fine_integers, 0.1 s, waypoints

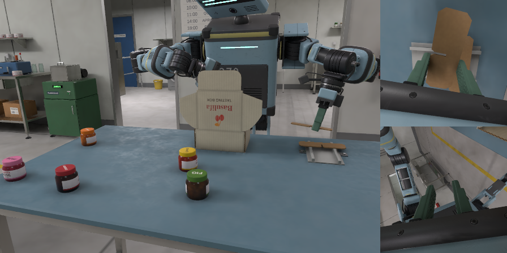R 441 13 206, -41 80 -43, 11 -42 -90, 30. L 555 311 89, 11 -24 -96, -97 17 -16, 45. Base. Camera 1516 198 355, -91 -30 -28, -30 95 -3
44114,1308,20624,-19967,-3855,3603,2974,55474,31111,8939,19350,-23558,4021,4525,0,0,0

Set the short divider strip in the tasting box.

43974,3572,20086,-20022,-3865,3583,2974,51671,27783,11486,17185,-24935,6149,3943,-37,-81,5
